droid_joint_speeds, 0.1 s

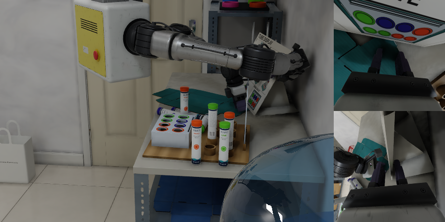R joints 79 62 -89 87 142 -50 -51, 584 -297 1034, 24 82 -52, 82 -46 -35, 26. L joints 79 -10 -105 71 70 -67 64, 500 -186 880, 23 -10 -97, -40 -91 0, 34. Torso joints 361. Base. Camera -741 -1607 1528, 49 80 -34, 85 -52 0

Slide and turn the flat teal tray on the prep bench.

[-0.01, 0.02, 0.00, 0.03, -0.01, 0.01, 0.00, 0.82, 0.00, 0.00, 0.00, 0.00, 0.00, 0.00, 0.00, 0.63, 0.000, 0.000, 0.000, 0.00]
